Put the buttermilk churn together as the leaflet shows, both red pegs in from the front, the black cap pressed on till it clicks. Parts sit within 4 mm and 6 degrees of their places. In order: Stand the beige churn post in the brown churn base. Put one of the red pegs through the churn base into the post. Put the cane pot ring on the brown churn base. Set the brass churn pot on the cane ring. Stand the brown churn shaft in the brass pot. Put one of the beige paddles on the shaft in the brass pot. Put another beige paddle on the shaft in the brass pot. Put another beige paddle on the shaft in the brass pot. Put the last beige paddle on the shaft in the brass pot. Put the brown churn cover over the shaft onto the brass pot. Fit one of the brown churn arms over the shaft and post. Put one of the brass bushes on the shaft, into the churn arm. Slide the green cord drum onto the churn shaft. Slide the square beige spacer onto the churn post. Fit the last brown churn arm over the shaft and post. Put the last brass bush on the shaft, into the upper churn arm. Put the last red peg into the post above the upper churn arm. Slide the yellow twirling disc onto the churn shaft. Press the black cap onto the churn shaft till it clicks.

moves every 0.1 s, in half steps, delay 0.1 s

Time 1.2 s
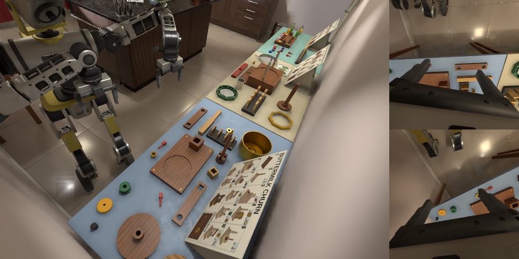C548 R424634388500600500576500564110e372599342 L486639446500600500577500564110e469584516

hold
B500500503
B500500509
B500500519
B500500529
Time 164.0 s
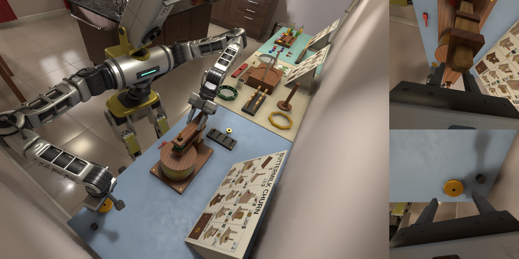C548 R435687316480598507468500405080e381616339 L516643380471585456583500444041e560587470

hold
hold
hold
L505490506
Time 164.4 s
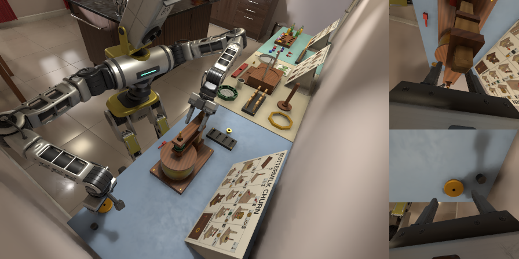C548 R435687316480598507468500405080e381616339 L516643380471585456583500444055e560587471

L510470515
L519456526500504498500
L527450533499508494500
L542456540499520488500
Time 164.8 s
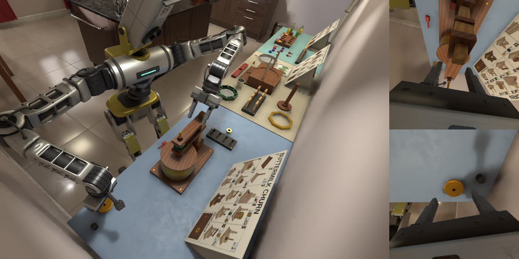C548 R435687316480598507468500405080e381616339 L519636384471585456582499443055e560586475

L557464547498536478500
L570474553497548472500e505510548
L580478558497556468500
L583482562497560466503
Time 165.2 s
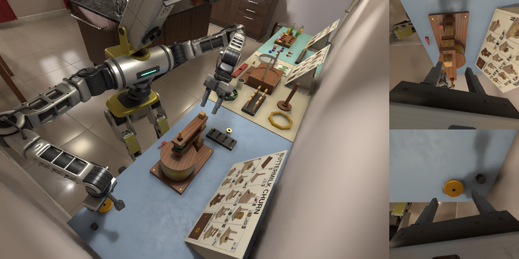C548 R435687316480598507468500405080e381616339 L532629395474589462561485422055e561588485

L585490562497560466500
L580504558499562470494
L574520553501562472500
L563542546501562472500
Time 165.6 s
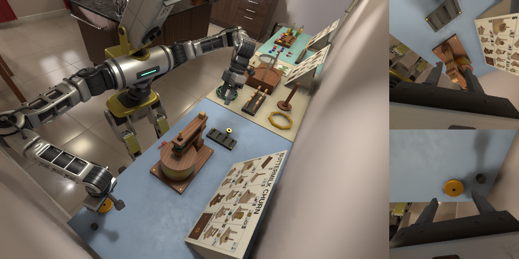C548 R435687316480598507468500405080e381616339 L549628408480593471516474405052e562592494

L550564537503562474500
L539582530504564476500e505526512
L535594527504564478500e505526512
L535596527504566478500
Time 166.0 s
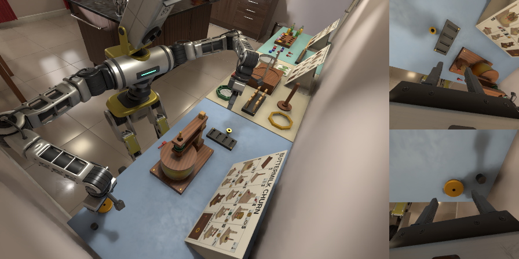C548 R435687316480598507468500405080e381616339 L559642416486597480466477409052e564599498

L535596525506568479500
L533598525508568481500
L533596525508566483500
L531594525509566487500
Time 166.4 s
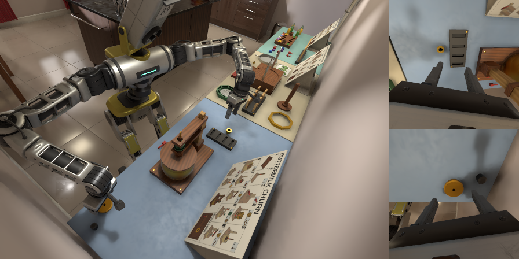C548 R435687316480598507468500405080e381615339 L567664422494599491424489437052e565605499

L530588523509564489500
L526574522509554489500e503514492
L519554514505538493500
L511530507504522496500
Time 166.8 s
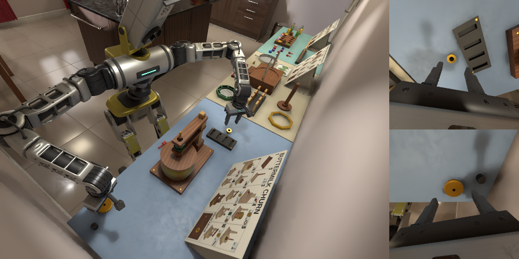C548 R435687316480598507468500405080e381615339 L573681427499600499403499474052e566611498

L504512504
L500502502500502500500
L500500500
hold
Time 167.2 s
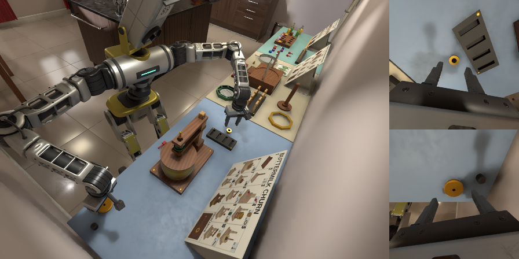C548 R435687316480598507468500405080e381615339 L574684427500600500402500481052e566612497

hold
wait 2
L500520500
L500538500
L500544500
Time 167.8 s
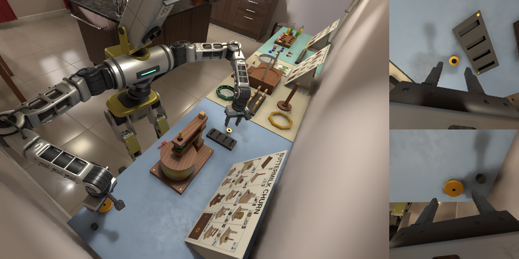C548 R435687316480598507468500405080e381615339 L574686427500600500402500481052e566612497

L500538500
L500534500
L500530500
L500518498
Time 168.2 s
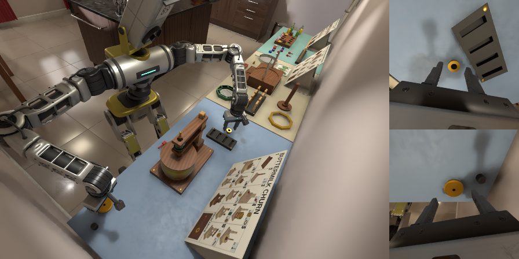C548 R435687316480598507468500405080e381615339 L574694427500600500402500481052e567615495

L498506500500500500460
L500500500500500500460
L500500500500500500460
L500500500500500500490
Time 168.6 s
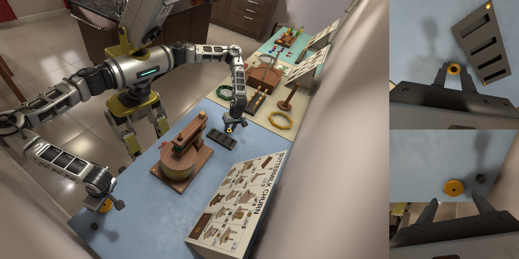C548 R435687316480598507468500405080e381615339 L574697427500600500402500481029e567616494

L500496500500500500490
L500474500500500500490
L498448498
L491428493
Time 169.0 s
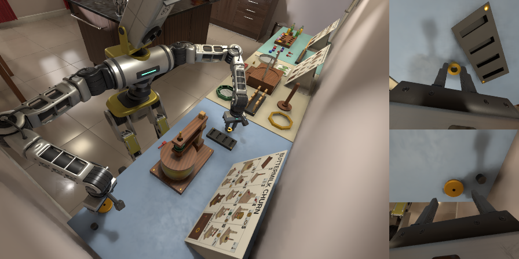C548 R435687316480598507468500405080e381615339 L574693427500600500402500481029e567616495

L484418485e498468498
L471412473e498460484
L458410462
L451406455
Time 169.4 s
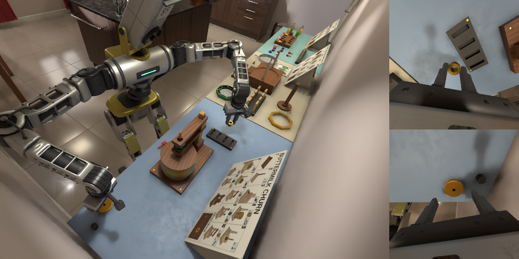C548 R435687316480598507468500405080e381616339 L569675423500600500402500481029e566609495

L449402451
L447400451
L447400451
L447402449
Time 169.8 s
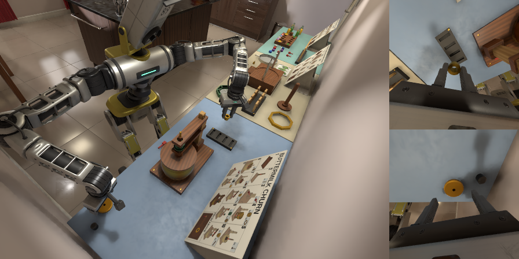C548 R435687316480598507468500405080e381616339 L558654412500600500402500481029e566600485

L445406447e478444440
L436416442
L429426435
L422442427
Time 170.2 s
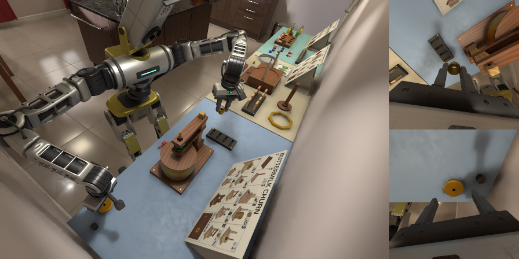C548 R435687316480598507468500405080e381616339 L545634400500600500402500481029e561589472

L418456422
L414466420
L412472420
L411474418e427478415
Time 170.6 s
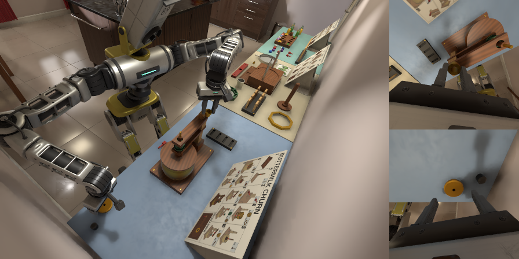C548 R435687316480598507468500405080e381616339 L526625383500600501402500481029e551582453

L414476420
L422478427
L436484440
L453496456
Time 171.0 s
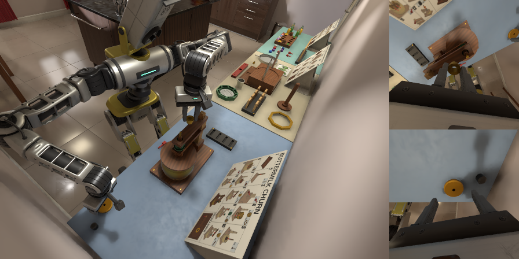C548 R435687316480598507468500405080e381616339 L509620367500600501402500481029e535579435

L469512471
L486526485
L495532494
L500522500
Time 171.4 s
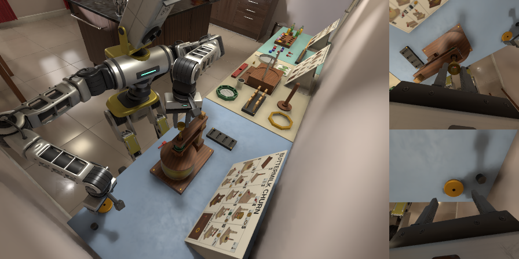C548 R435687316480598507468500405080e381616339 L503623361500600500402500481029e527580428

hold
hold
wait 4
L502512500
L502522502
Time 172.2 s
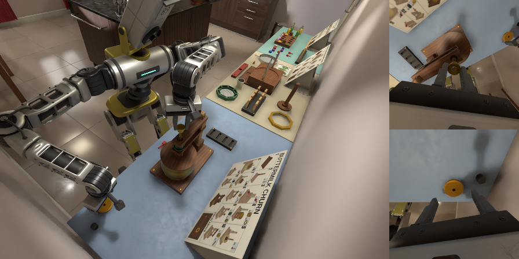C548 R435687316480598507468500405080e381616339 L503625361500600500402500481029e528582428

L502528502
L502530500
L500530500
L500528500
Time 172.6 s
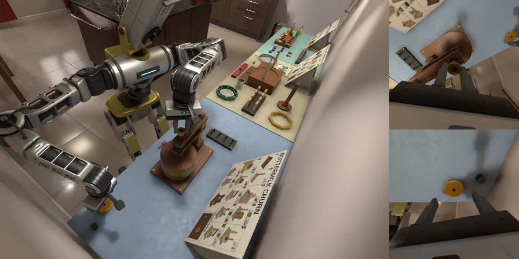C548 R435687316480598507468500405080e381616339 L503631362500600500402500481029e530584428

L500522500
L500516500
L500508500
hold
